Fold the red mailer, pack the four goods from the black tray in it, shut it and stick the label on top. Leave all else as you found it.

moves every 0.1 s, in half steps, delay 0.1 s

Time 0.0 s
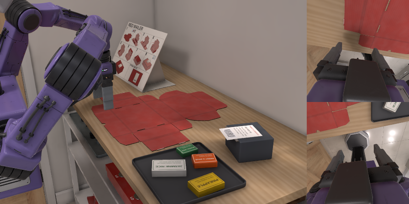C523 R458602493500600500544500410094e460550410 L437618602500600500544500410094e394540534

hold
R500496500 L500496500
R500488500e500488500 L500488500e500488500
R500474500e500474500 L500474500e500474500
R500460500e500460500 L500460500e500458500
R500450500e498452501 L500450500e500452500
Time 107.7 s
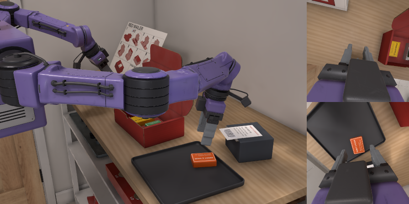C523 R535626476478597500496500600071e495562412 L452616594544586525549500413036e351548606

hold
hold
hold
R497530499
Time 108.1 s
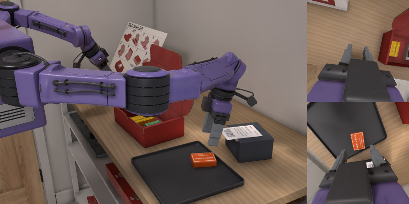C523 R538626476478598499493500600071e495563413 L452616594544586525549500413036e351548606

R493560498
R488588496500498500500
R486590496
R486578496e499534503
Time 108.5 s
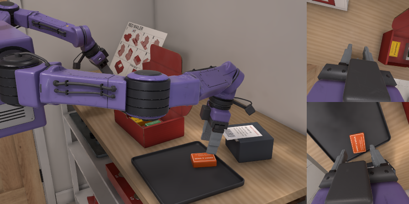C523 R537635476478598499493500600071e495565414 L452616594544586525549500413036e351548606

R489558499
R494532500
hold
hold
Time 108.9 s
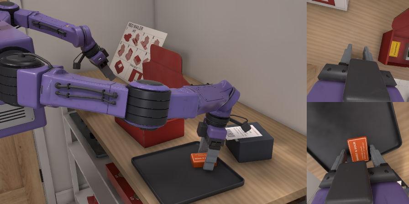C523 R535647475478598498493500600071e495570414 L452616594544587525549500413036e351548606

R500500500500500500497
hold
R500500500500500500497
hold
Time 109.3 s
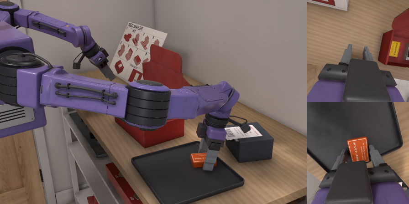C523 R535647475479598498493500600068e495570414 L452616594544586525549500413036e351548606

R500500500500500500497
hold
R500500500500500500497
hold
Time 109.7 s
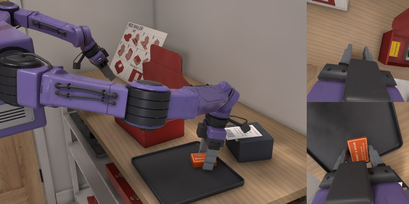C523 R535647475479598498493500600063e495570414 L452616594544586525549500413036e351548606

R498500501500500500497
hold
R500500500500500500497
hold
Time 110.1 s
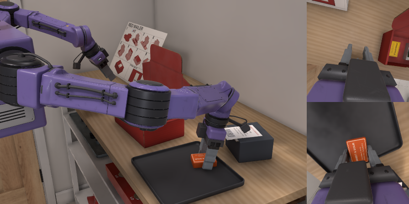C523 R535647475479598498493500600057e495570414 L452616594544586525549500413036e351548606

R500500500500500500497
hold
R500500500500500500497
hold
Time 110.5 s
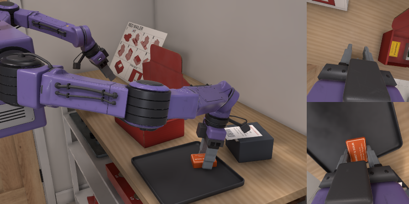C523 R535647475479598498493500600051e495570414 L452616594544586525549500413036e351548606

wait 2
R500470500
R496440501500502500500
R476420510500516500500
R448426520500534500500
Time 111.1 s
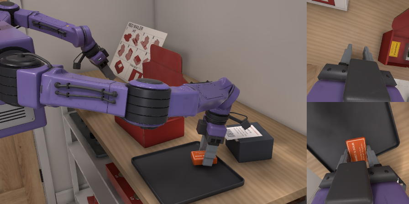C523 R535642475479598499493500600050e495568413 L452616594543587525549500413036e351548606

R422446533500552500500e488478460
R410466539500564500500e486488460
R409480544501572502500
R414484546501574502500
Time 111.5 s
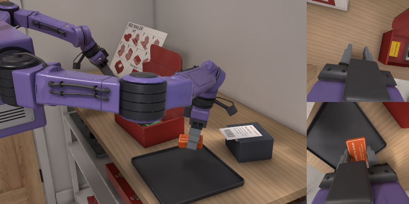C523 R523632480480598504521500598050e493564406 L452616594544586525549500413036e351548606

R422486550501574502500
R427486552499574503500
R438486553499574503500
R444484553501574502500
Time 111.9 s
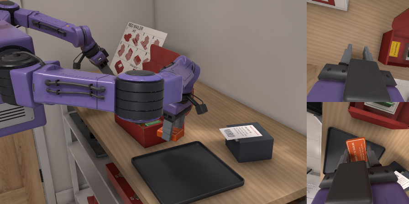C523 R509629489484598513563500578050e492561403 L452616594544586525549500413036e351548606

R451484555500572500500e507488521
R454484556500572500500e512490530 Le497500499
R458484561500572500500e513490538
R461484564501574502500
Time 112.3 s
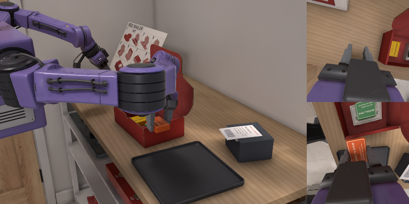C523 R499627499491598518591500542050e493559407 L452616594543587525549500413036e350549606

R463486565501574502500
R466486569501574502500
R470484572500572500500
R472484577500572500500e506468591
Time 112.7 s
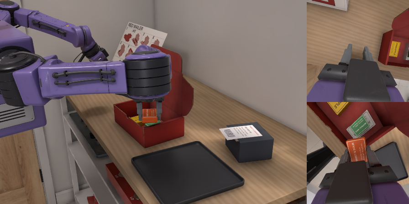C523 R492624511500598521600501497050e496554418 L452616594544586525549500413036e351548606

R474484583500574500500e499466602
R475484589500574500500e491468611
R479484598500574500500e481464618
R481484604502572499500e471470624
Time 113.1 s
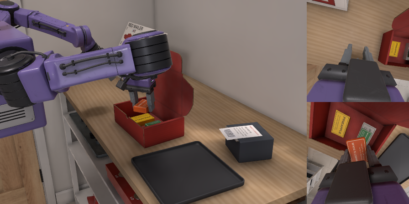C523 R488621526509598518588500452050e496548436 L452616594543586525549500413036e351548606

R483490603502572499500e462478623
R486502594502568499500e457488614
R488544570500548500500e465516590
R494586544e479544562
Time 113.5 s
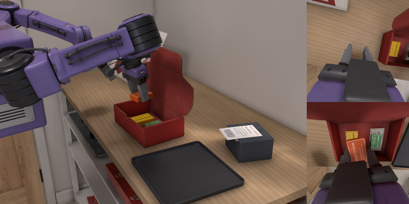C523 R485619545516598512558500419050e490543459 L452616594544586525549500413036e351548606

R498606520e491556537
R502594506503500501500e500552517
R501572497e501542510
R499552496502500499511e501528504
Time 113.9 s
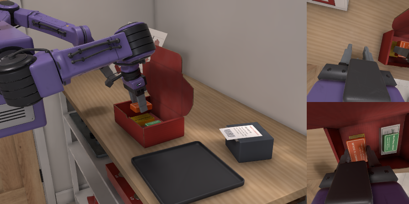C523 R484635551517598510549500413050e487551468 L452616594544587525549500413036e351548606

R499528498e499516504
hold
hold
R500500500
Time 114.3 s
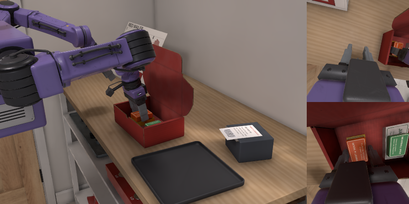C523 R484642551518598510549500413061e487555469 L452616594544586525549500413036e351548606

hold
hold
R499478498
R500454500
R502422499e503458484
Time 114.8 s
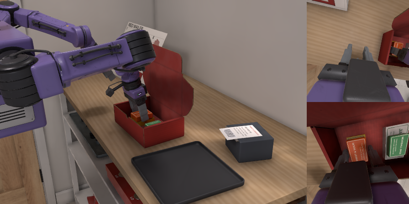C523 R484641551518598510549500413061e487555469 L452616594544586525549500413036e351548606

R500406500e502456482
R499404498
R500416500
R500448500
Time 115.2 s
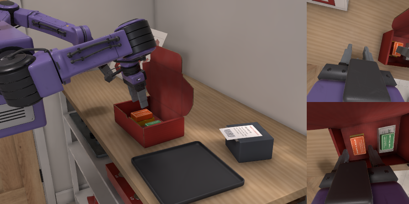C523 R484626551518598511549501413061e487547466 L452616594544586525549500413036e351548606

hold
R502496499
R502500499
hold
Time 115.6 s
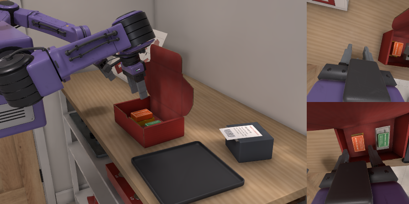C523 R484619551518598510549500413061e487543465 L452616594544586525549500413036e351548606

B499500500
B490500497
B476500492
B464500487
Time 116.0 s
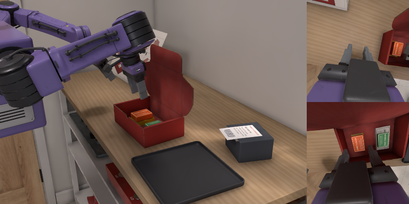C523 R483620550517598510549500413061e486543464 L452616594543587525549500413036e350548605

B463501485
B472500488
B487500494
hold
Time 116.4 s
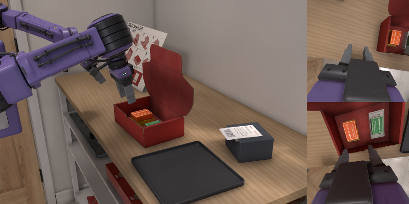C523 R472618538519598510546500411061e474543453 L442615582545586524546500411036e343548599

hold
hold
hold
hold
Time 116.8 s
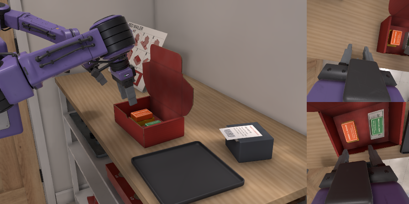C523 R475620539518598509546500411061e473543453 L445616584544587523546500411036e343548599

hold
hold
hold
hold
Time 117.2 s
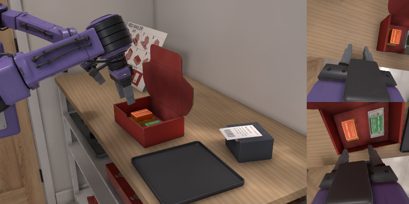C523 R473619539518598510546500411061e473543453 L443616583544586523546500411036e342548599

hold
R504490473511510509500 L511488502499516504500
R510482448523522518496 L527478510499530509503
R520472423537532528500e546498355 L539468514499542509500
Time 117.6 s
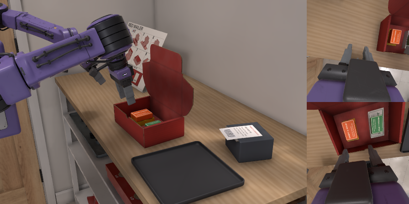C523 R473619538517598511545502411061e474543451 L443615583544587522544501410036e343548599

R523468414543538534496e538512335 L542466511499544509500
R528464414543540538500e526528330 L541464514499548509500
R533460423540540543497 L541464514497548510500
R539460436537538546500 L540464518498550505500
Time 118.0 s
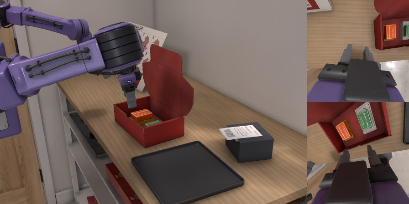C523 R477614523504594533521531407056e481544424 L451610586543590509518502402039e346546598

R544462445536536551500 L540466518497550503503
R549460452535534553500 L540466518496550501500
R552460455533534554496 L539464514496550501500
R557458462530532555500 L541464514497550499500e546508497
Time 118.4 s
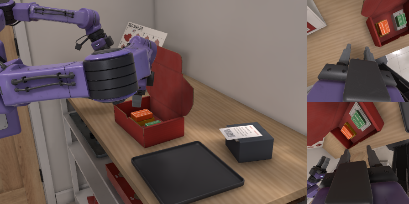C523 R485606512486582555487554417053e479551400 L458603589541591494487499401042e352544598

R559458467528528558500 L539464516497550499500
R563458474525524561500e491538474 L540464518497550497500
R566458477526522563496 L540464518496550495503
R570456482525518566500 L541464515496548493500
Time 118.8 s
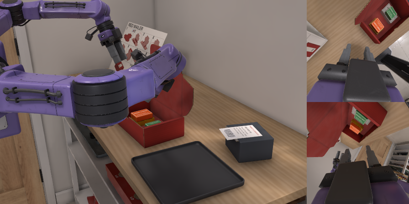C523 R495598506472563573452556433049e476557390 L465596591537591479456497410042e361545597

R574454487523516566500 L539464514495548491500
R577454497521512567500 L539462516494548489500
R584454503519510568500 L539466516494548489500
R589454514518504570500 L539480510494542489500
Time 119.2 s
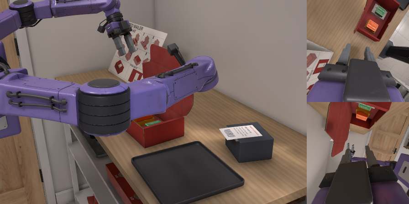C523 R509590503460537584425539447045e477562393 L473589594533588465431497428045e373546593

R593454525517500568500 L536496500495534491500
R578460541514498559500 L532512493496524493500
R550468555510498547500 L526520489496518495500
R514480561506500530500 L518526485
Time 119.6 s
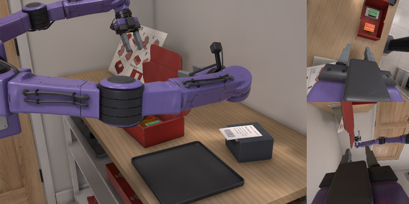C523 R526582506451509587414510450045e482567413 L480588595528585455416499447045e387549587

R487490555 L513528483499504498500
R481496536 L506520487
hold
hold
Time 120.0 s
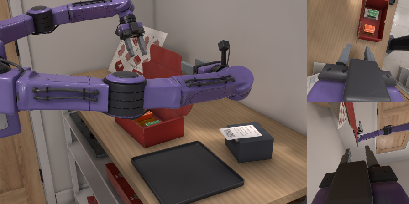C523 R526580516450500587413500450045e483569424 L482592592527584453413500450045e391552585

hold
hold
hold
hold
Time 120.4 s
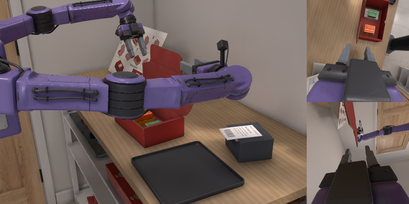C523 R526580516450500587413500450045e483569424 L483593592527584453413500450045e390552585

hold
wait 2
L499500498
hold
hold
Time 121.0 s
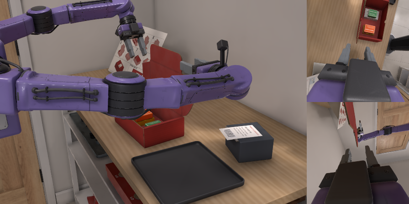C523 R526580516450500587413500450045e483569424 L483593592527584453413500450045e390552585

hold
hold
Le501514502
hold
Le501524502
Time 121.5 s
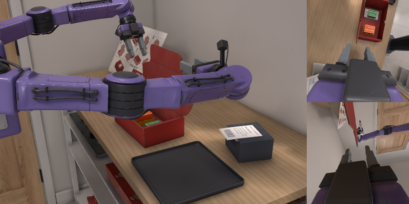C523 R526580516450500587413500450045e483569424 L482593591527584453413500450045e390552585

hold
hold
hold
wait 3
Re501486504
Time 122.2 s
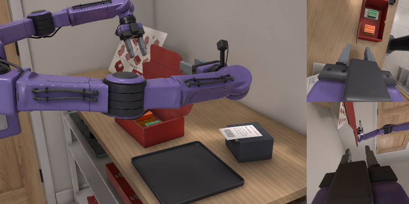C523 R526580516450500587413500450045e483569424 L482593592527584453413500450045e390555585

Re502478506 Le500506500
R500498500
hold
hold
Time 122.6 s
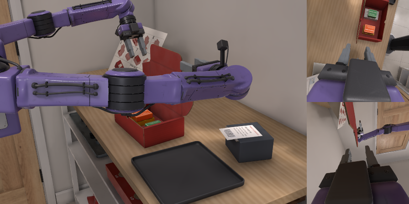C523 R526580516450500587413500450045e483566425 L482593592527584453413500450045e390556585

hold
R488500519499500503500 L508520487
R478500539499500503494 L517540475499502503494
R469500553499500503500 L522558467
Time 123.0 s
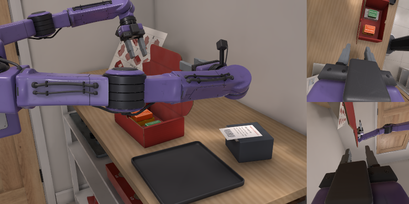C523 R525580518450500587413499450043e483566425 L483595590527584453413500450045e391556585

R473500551498502501496 L521556469499500503494
R478500541 L516550473
R481498532500500500500 L511536477
R487498517 L506520485
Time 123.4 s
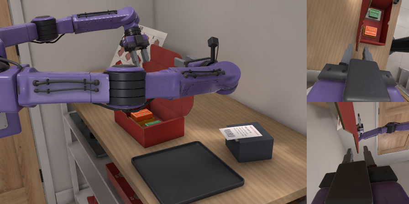C523 R520580527451500587413498451035e483565427 L487604585525584452413498451034e393560583

hold
hold
R500500500500500500493 L500500500500500500493
hold
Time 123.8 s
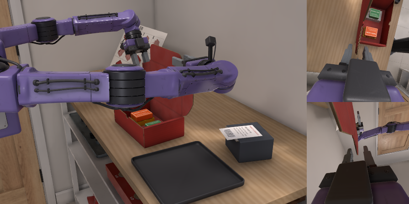C523 R519580528451500587413498451032e483565428 L487606584526584452413498451034e394561583

R500500500500500500493
L500500500500500500493
R500500500500500500493
L500500500500500500493
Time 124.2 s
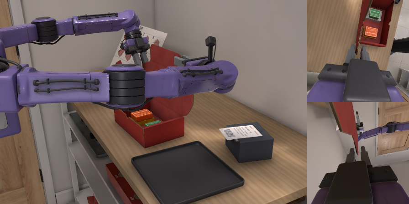C523 R519580528451500587413498451014e483565428 L487606584526584452413498451020e394561583

R500500500500500500495
L498500501500500500495
R499498498500500500497
L500500500500500500497
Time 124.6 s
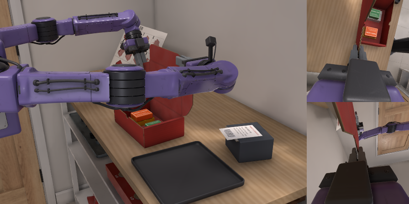C523 R519580528451500587413498451002e483565428 L487606584526584452413498451007e394561583

R498498501500500500497
R500498500
hold
R500500500500500500504
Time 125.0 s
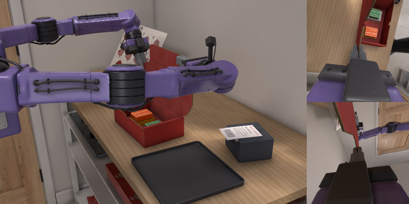C523 R519580528451500587413498451002e483565428 L487606584526584452413498451006e394561583

hold
hold
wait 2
R492498496508500487500
R487500492517500471500 L497500499501500497500
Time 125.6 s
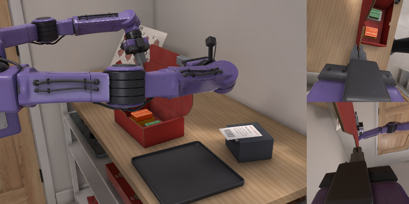C523 R519580528451500587413499451002e483565428 L487606584526584452413498451006e394561583

R480500490524500460500
R479502488525500456500
R479504488527500455500
R479508488528500452500 L499498498499500498500
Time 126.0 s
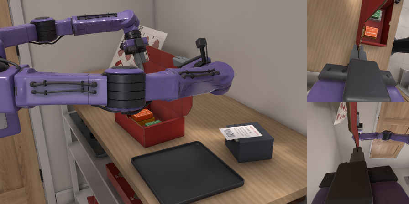C523 R516580527451500587416526453002e483565423 L487606584527584452413500451006e393561584

R479510488529500450500
R480512490529500448500
R482514491529500448500 L500498500500500500500
R484516491529498450500
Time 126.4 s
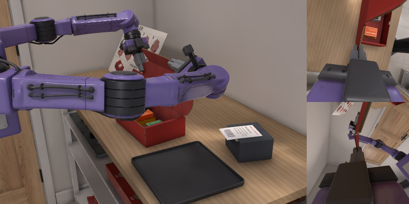C523 R512582525451500587429558460002e483566417 L487606583527584453413501451006e392561585

R485518493529500448500
R487518492529500448500
R487520494529500448500
R489522493529500448500
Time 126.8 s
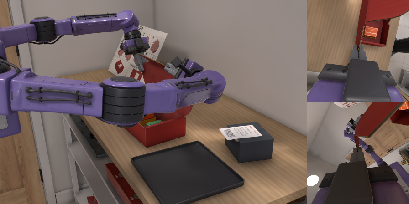C523 R510585523451499587452584474002e482568414 L487606584527584453413501451006e392561585

R490522495529500448500
R492524496531500447500
R495524498530500445500
R497526499530500445500
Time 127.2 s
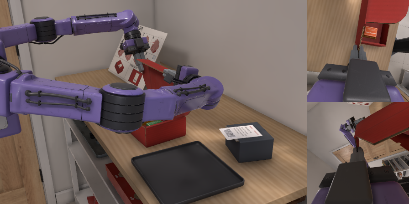C523 R508589522451499587482598491002e482571412 L487606584527584453413501451006e392561585

R498526501530500445500
R501526502530500445500 L497500499
R503524503530500445500
R506524504530500445500
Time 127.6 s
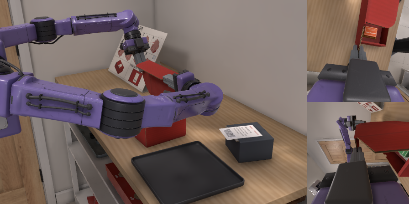C523 R508594522451499587516598510002e481574413 L487606583527584453413501451006e392561585

R508524506530502445500
R509522508530502445500
R511522507530502445500
R513520508532500445500
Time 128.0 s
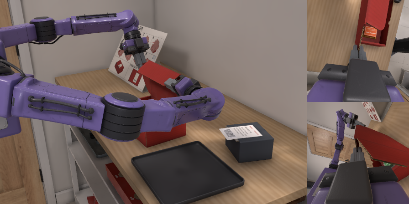C523 R510598523451500587547584527002e481578416 L487606583527584453413501451006e392561585

R516518509532500445500
R516516509531502447500
R511510507521502463500
R503504503507502485500
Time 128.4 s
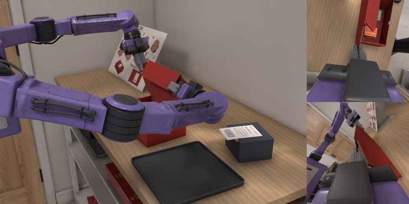C523 R513602525450500587571557541002e480581421 L487606583527584453413501451006e392561585

R495494498492500513500
R487488494479500537500
R485484493473500550500e501492472
R484480491469500553500
